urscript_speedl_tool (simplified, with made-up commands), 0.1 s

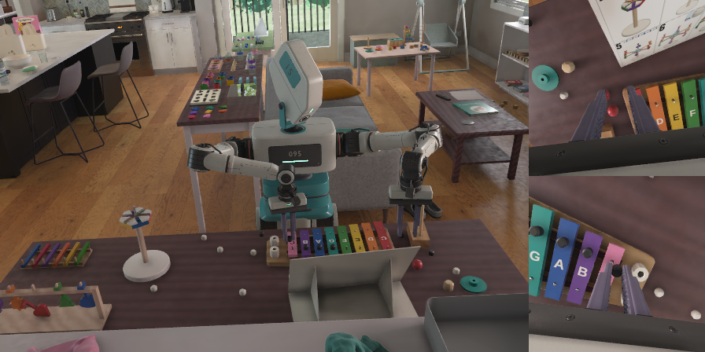R 24 978 1442, -1 100 0, -98 -1 -18, 17. L 414 896 1308, 0 100 0, -99 0 17, 37. Base. Camera 1830, -3 45 89, 100 7 0

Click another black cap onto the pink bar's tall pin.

right: speedl(in_tool([-0.001, -0.023, 0.078, 0.00, 0.00, 0.00]), a=5)
right: rq_move(253)
left: speedl(in_tool([0.000, 0.000, 0.000, 0.00, 0.00, 0.00]), a=5)
left: rq_move(182)
set_base([0.000, 0.000, 0.00])
